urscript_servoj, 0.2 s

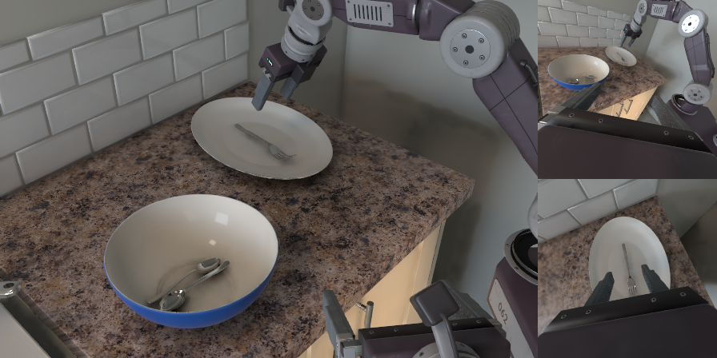R joints 36 33 63 -10 56 21, 492 -548 129, 29 -39 -87, -80 -60 0, 60. L joints 20 13 101 62 94 62, 396 67 225, 6 -91 -40, -100 -7 2, 110. Torso joints 574. Camera 532 470 679, -3 -80 -59, -100 3 0
servoj([0.6312, 0.5847, 1.0914, -0.1702, 0.9841, 0.3607]) # right
rq_move(115) # right
servoj([0.3549, 0.2277, 1.7596, 1.0767, 1.6458, 1.0899]) # left
rq_move(0) # left
set_torso([0.574])

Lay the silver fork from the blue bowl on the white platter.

servoj([0.6177, 0.5029, 1.1288, -0.1737, 1.0388, 0.3659]) # right
servoj([0.3541, 0.2284, 1.7586, 1.0773, 1.6445, 1.0910]) # left
